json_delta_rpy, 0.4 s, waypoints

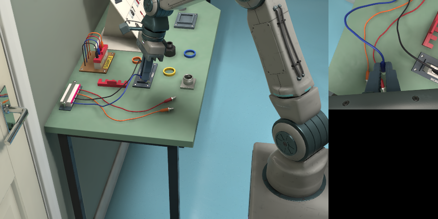R 504 -245 108, 20 19 -96, 49 -87 -8, 8. Base. Camera 200 1034 1066, 15 -75 -64, -99 -17 -3

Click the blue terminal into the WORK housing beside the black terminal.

{"arm": {"position": {"x": 8.5, "y": -80.8, "z": 5.7}, "rotation": {"roll": 12.3, "pitch": -23.6, "yaw": 2.0}, "grip": 0.00}, "base": {"forward": 0.1, "left": 0.0, "turn_left": 0.0}}
